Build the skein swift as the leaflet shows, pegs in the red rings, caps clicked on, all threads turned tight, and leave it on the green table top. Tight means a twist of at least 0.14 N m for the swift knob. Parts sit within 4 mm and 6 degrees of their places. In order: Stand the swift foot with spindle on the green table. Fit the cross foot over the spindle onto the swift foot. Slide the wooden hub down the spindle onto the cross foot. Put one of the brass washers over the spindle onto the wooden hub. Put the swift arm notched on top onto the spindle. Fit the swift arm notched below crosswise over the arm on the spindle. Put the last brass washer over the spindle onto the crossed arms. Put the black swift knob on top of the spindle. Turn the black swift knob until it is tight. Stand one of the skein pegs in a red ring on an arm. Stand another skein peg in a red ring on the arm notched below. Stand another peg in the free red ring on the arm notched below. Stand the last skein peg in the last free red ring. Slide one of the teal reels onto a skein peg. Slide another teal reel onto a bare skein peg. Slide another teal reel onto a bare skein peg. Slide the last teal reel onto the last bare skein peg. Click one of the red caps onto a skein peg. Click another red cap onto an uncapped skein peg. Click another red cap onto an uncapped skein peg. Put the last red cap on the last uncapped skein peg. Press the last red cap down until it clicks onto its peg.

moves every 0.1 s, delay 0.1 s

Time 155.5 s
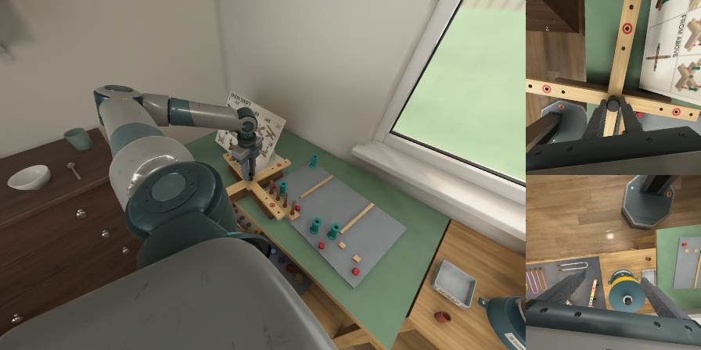C545 R657579231500600500453500588128e631526151 L486652399500600500564500577031e409560372 E562545

L500499498501525499500
L500499498500524500500e499501500
L500499499500526500500
L500499499500538500500
L500499499500552500500
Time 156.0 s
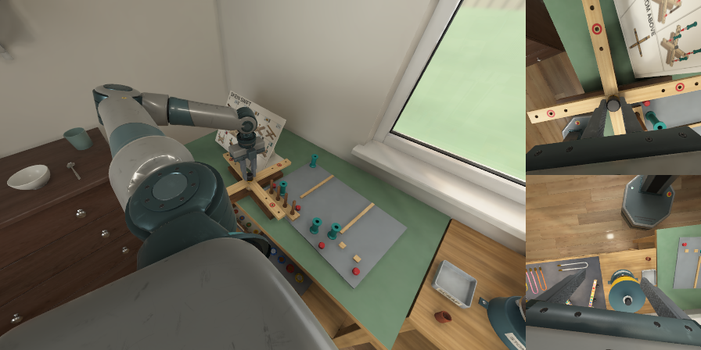C545 R657578231500600500453500588128e631526151 L486651398500600500588500548031e409559372 E562545

L500499499500563500500e503499502
L500499499500568500500
L500499498500569500500
L499499498500570500500e501498501
L499499498500570500500
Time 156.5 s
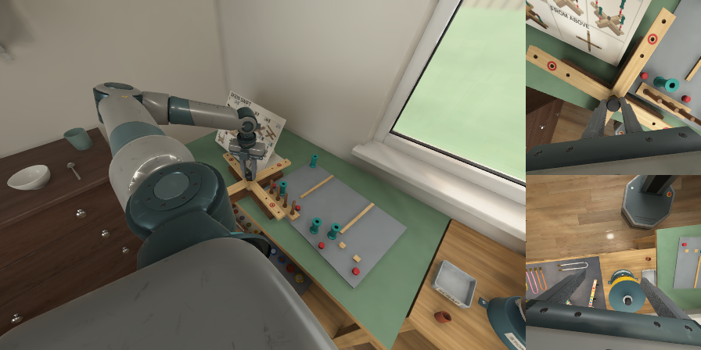C545 R657579231500600500453500588128e630526151 L486652399500600500593500464031e409558372 E562545

L499499499500567500500
L499499499500548500500
L499499499500527500510
hold
L500499499500503500500
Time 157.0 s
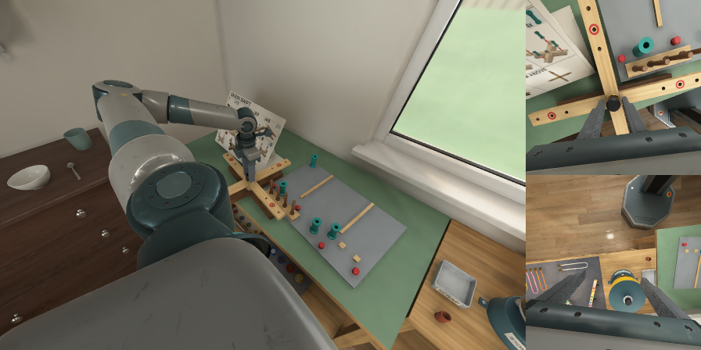C545 R657579231500600500453500588128e630526151 L485652398500600500547500412041e409557372 E562545

hold
hold
hold
L499499499500479500500e501505500
L499499499500457500500
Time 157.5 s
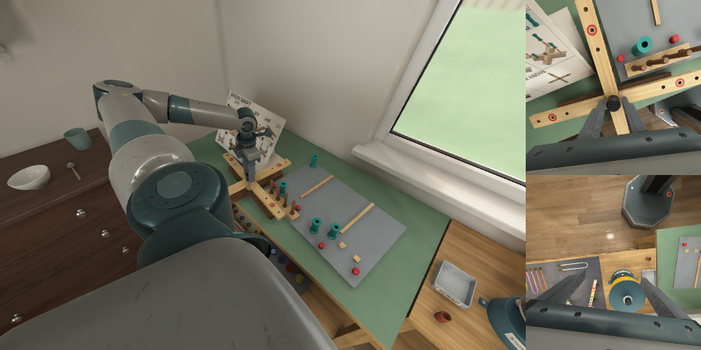C545 R657579231500600500453500588128e630526151 L486652398500600500546500411041e409557372 E562545

L499499499500440500500
L500499499500434500500e500503500
L500499498500432500500
L500499499500431500500
L500498499501431500500e501504500
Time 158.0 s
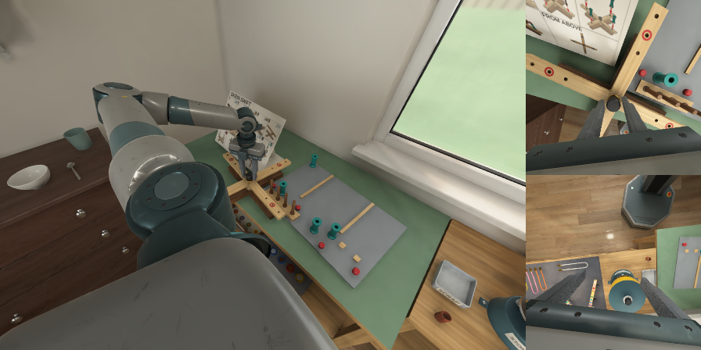C545 R657578231500600500453500588128e630525151 L486652398500600499596500473041e409558372 E562545

L499498499501431500500
L499499499500431500500
L499499499500431500500e502503501
L500499499500432500500
L500499499500432500500
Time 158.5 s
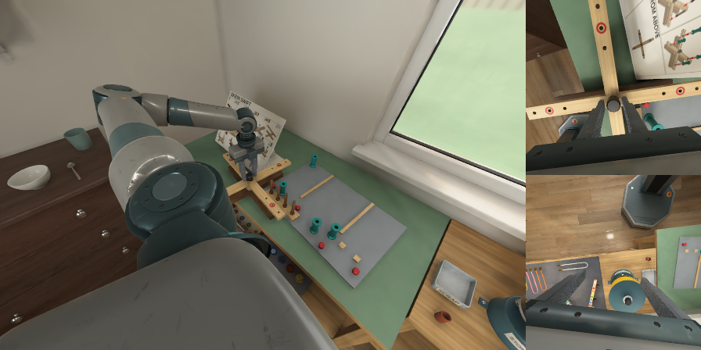C545 R657579231500600500453500588128e630526151 L485652399500600500577500564041e408559372 E562545

L500499498500432500500e502503501
L500499498500431500500
L500498499500431500500
L499499499500431500500e502503501
L499499499500431500500
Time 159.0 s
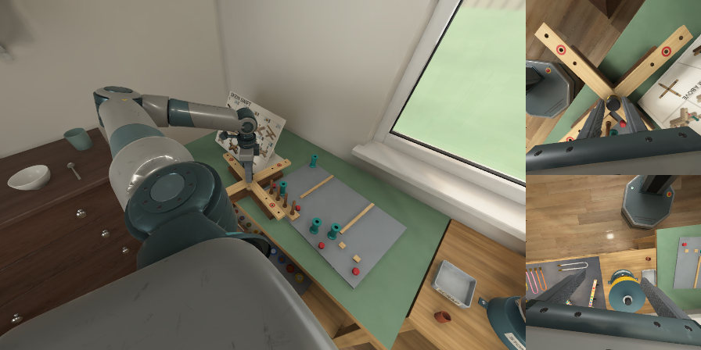C545 R657579231500600500453500588128e630526151 L486652398500600500492500600041e408560372 E562545

L499499499500431500500e500504500
L499498499500431500500
L500498499500432500500e500504500
L500498499500432500500
L500499499500432500500
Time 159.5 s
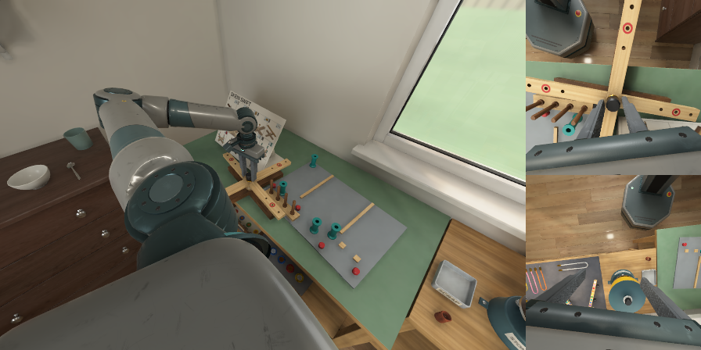C545 R657579231500600500453500588128e630526151 L485652398500600500414500551041e408561371 E562545

L499500499500431500500e500503500
L500499499500431500500
L500499499501431500500e501507500
L500498499500431500500
L499499498500431500500
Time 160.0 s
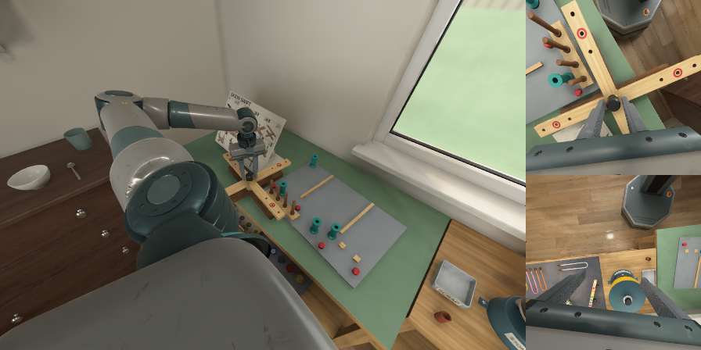C545 R657579231500600500453500588128e630526151 L486652399500600500405500467041e408563371 E562545

L499499499500431500500e500503500
L499499499500432500500
L500499499501435500500
L500498499501453500500
hold
